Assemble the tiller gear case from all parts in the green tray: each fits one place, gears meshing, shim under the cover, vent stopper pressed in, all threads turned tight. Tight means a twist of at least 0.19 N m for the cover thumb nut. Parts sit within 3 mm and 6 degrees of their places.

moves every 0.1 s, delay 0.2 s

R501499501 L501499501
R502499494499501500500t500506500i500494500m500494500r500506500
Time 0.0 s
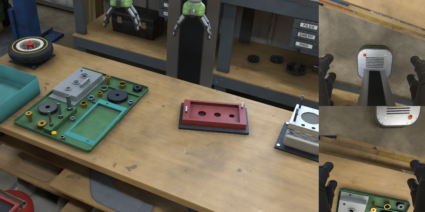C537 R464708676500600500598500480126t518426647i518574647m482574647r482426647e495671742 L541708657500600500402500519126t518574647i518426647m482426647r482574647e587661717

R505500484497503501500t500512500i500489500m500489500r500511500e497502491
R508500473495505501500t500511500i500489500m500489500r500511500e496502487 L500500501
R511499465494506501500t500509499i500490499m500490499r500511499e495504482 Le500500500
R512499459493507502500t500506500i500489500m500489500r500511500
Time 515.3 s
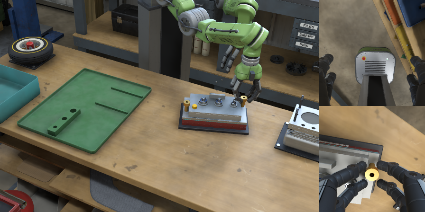C537 R585726565500600500598500519016t519484646i518516647m482516646r482484647e538679626 L593736644500600500416500446126t518574647i518426647m482426647r482574647e584691718

R499499501500438500500
R499499501499438500500
R500499501499438500500
R500499501500439500500
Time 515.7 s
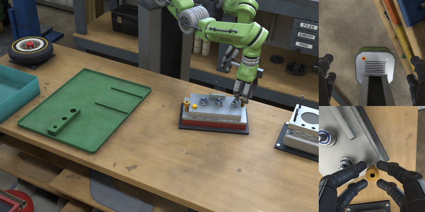C537 R584726565500600500547500588016t519484646i518516647m482516646r482484647e538677626 L593736644500600500416500446126t518574647i518426647m482426647r482574647e584691718

R500499501500439500500
R499499501500438500500
R499499501499438500500
R499499501499438500500
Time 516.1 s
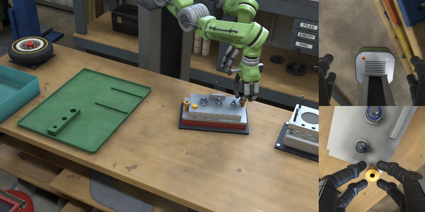C537 R585726565500600500461500592016t519484646i518516647m482516646r482484647e538675626 L593736644500600500416500446126t518574647i518426647m482426647r482574647e584691718

R499499501500438500500
R500499501500438500500
R500499501500438500500
R499499502500438500500
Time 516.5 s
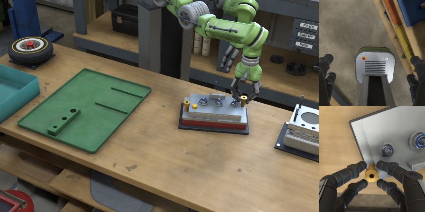C537 R584726565500600500404500527016t519484646i518516647m482516646r482484647e538672626 L593736644500600500416500446126t518574647i518426647m482426647r482574647e584691718

R499499501500439500500
R499499501500439500500
R500499501500442500500t500502500i500497500m500498500r500503500
R499501501500463500500t500505500i500495500m500495500r500505500
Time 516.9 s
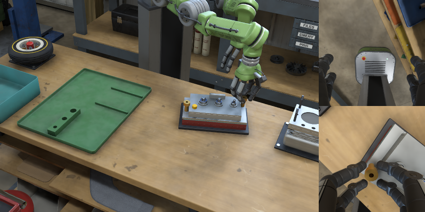C537 R584726565500600500418500443016t519484646i518516647m482516646r482484647e537669627 L593736644500600500416500446126t518574647i518426647m482426647r482574647e584691718

R499502501500486499500r500505500
Rt500505500i500495500m500495500r500505500
R498499501499500500500t500505500i500495500m500495500r500505500
R497499502t500505500i500495500m500495500r500505500
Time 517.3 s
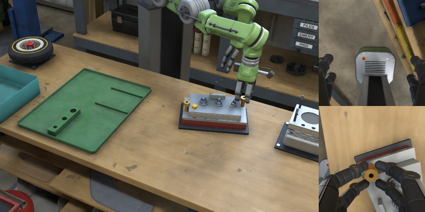C537 R584727565500600500460500408008t519488646i518512647m482513646r482488647e537667627 L593736644500600500416500446126t518574647i518426647m482426647r482574647e584691718

R497500503500504500500t500505500i500495500m500495500r500505500
R497500503500525500500t500501499i500498499m500499499r500502499
R498500503500547500500t499512493i500481490m500483491r500518490
R499501503501560500500t499524485i500466477m500468478r500533477
